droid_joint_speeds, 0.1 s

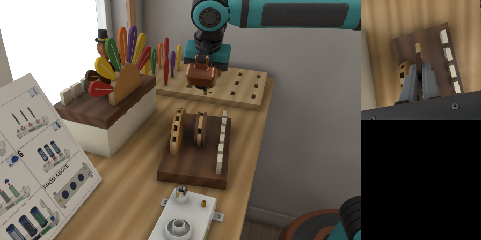R joints -12 -7 99 -17 87 -83, 591 49 179, 7 -28 -96, -99 -11 -4, 7. Base. Camera 395 855 554, 27 -82 -51, -95 -33 3

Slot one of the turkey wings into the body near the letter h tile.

[-0.65, 0.14, -0.03, -0.58, 0.36, 0.53, 1.00, 0.000, 0.000, 0.00]
